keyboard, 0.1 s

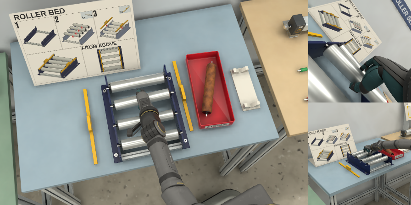R -36 1212 508, -2 91 41, -23 -41 89, 20, tips 13 16 104, 13 60 105, 5 37 53. Camera 1284, 1 93 38, 100 -1 0

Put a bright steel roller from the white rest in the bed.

> a1 f2 s1 x15
